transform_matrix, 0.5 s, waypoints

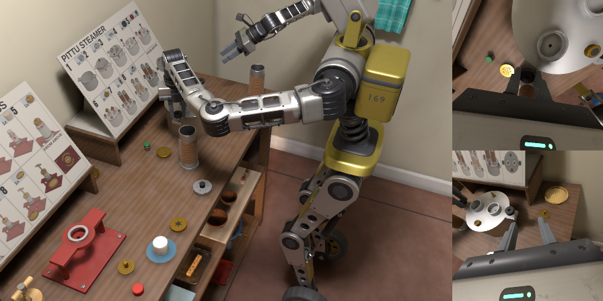R 505 -137 188, 70 40 -60, 50 -87 0, 42. L 540 176 127, 0 0 -100, -86 -51 0, 27. Base. Camera -80 1208 1051, 29 -68 -68, -92 -40 1
right matrix: 0.515 0.501 0.695 0.505 0.301 -0.865 0.401 -0.137 0.803 0.003 -0.596 0.188; gripper: 0.042
left matrix: 0.508 -0.861 -0.001 0.540 -0.861 -0.508 -0.004 0.176 0.003 0.003 -1.000 0.127; gripper: 0.027
base: 0.000 0.000 0.000

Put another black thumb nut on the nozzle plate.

right matrix: 0.529 0.505 0.682 0.508 0.310 -0.863 0.399 -0.131 0.790 0.001 -0.613 0.187
left matrix: 0.508 -0.861 0.000 0.541 -0.861 -0.508 -0.005 0.176 0.005 0.002 -1.000 0.124; gripper: 0.017
